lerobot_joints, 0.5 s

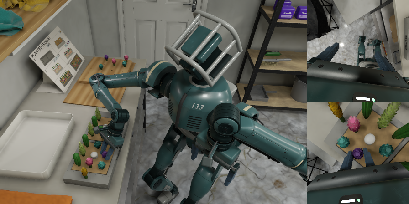R joints 68 54 -76 133 -130 90 -101, 420 -186 72, 48 -3 -88, -5 -100 0, 32. L joints 139 59 -96 111 -52 113 -121, 319 260 352, 0 0 -100, 0 -100 0, 110. Torso joints 363. Base. Camera 727 416 960, -54 -53 -66, -71 70 2
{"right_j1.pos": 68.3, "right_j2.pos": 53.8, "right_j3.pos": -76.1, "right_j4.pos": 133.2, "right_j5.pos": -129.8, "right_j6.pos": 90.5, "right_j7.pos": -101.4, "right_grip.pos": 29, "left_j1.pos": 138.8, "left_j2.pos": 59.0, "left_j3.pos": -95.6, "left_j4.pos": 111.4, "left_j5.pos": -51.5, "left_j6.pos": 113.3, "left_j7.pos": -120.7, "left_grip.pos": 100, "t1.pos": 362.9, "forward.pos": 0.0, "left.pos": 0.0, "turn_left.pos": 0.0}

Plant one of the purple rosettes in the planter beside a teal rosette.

{"right_j1.pos": 68.0, "right_j2.pos": 53.8, "right_j3.pos": -76.4, "right_j4.pos": 133.0, "right_j5.pos": -130.0, "right_j6.pos": 90.2, "right_j7.pos": -101.4, "right_grip.pos": 43, "left_j1.pos": 138.9, "left_j2.pos": 59.0, "left_j3.pos": -95.6, "left_j4.pos": 111.4, "left_j5.pos": -51.5, "left_j6.pos": 113.3, "left_j7.pos": -120.6, "left_grip.pos": 100, "t1.pos": 362.5, "forward.pos": 0.1, "left.pos": 0.0, "turn_left.pos": 0.0}
